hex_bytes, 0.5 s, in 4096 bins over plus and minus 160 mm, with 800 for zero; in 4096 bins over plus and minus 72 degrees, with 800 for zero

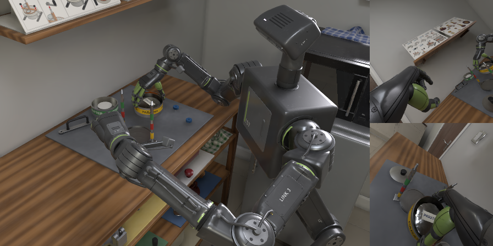R -111 795 1327, -3 100 -2, -84 -4 -53, 96, tips 15 -18 120, 21 109 123, 4 111 124, -13 108 122, -28 101 104. L -178 590 814, -35 71 62, 35 71 -61, 23, tips 15 -20 125, 15 -74 125, 6 -43 74, -9 -40 66, -21 -39 60. Base. Camera 933, 3 56 83, 100 -5 0

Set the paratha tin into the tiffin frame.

8D58D09CA8058057880058008008008008008008008008008008008008008008008017FE802800800800C19800800800800800800800800800800800800800800800800800800
